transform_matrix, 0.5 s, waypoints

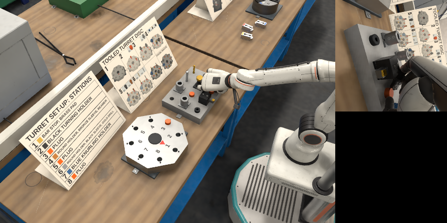R 557 -73 51, 12 -54 -83, 98 20 1, 9, tips 25 44 154, 26 86 156, 9 61 97, -14 57 87, -30 57 78. Base. Camera 329 1000 1223, 25 -57 -78, -92 -40 -1
matrix: -0.162 0.980 0.119 0.557 0.816 0.201 -0.542 -0.073 -0.555 0.010 -0.832 0.051; gripper: 0.009; thumb: 0.025 0.044 0.154; index: 0.026 0.086 0.156; middle: 0.009 0.061 0.097; ring: -0.014 0.057 0.087; little: -0.030 0.057 0.078
base: 0.000 0.000 0.000

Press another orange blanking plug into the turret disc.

matrix: -0.162 0.980 0.119 0.557 0.816 0.201 -0.542 -0.072 -0.554 0.009 -0.832 0.070; gripper: 0.000; thumb: 0.026 0.053 0.150; index: 0.027 0.077 0.152; middle: 0.009 0.062 0.091; ring: -0.015 0.059 0.080; little: -0.030 0.059 0.073
